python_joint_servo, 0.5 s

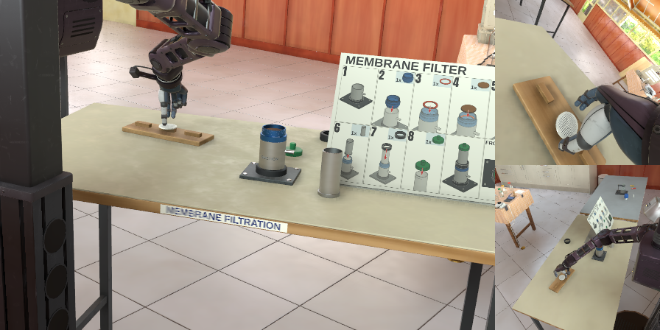R joints 66 8 -98 60 40 -45 59, 598 47 848, 0 0 -100, 96 29 0, 60, tips 13 3 105, 19 75 105, 5 76 105, -9 34 55, -18 33 50. Torso joints 743. Base. Camera -1000 -818 1342, 88 35 -32, 39 -92 5
arm.servo_j([1.157, 0.145, -1.706, 1.054, 0.705, -0.777, 1.034])
arm.gripper.move(0.060)
arm.move_thumb(0.013, 0.003, 0.105)
arm.move_index(0.019, 0.075, 0.105)
arm.move_middle(0.005, 0.076, 0.105)
arm.move_ring(-0.009, 0.034, 0.055)
arm.move_little(-0.018, 0.033, 0.050)
torso.move(0.743)
base.move(0.000, 0.000, 0.000)

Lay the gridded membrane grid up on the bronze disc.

arm.servo_j([1.128, 0.135, -1.707, 1.014, 0.688, -0.745, 1.029])
arm.move_thumb(0.012, 0.003, 0.105)
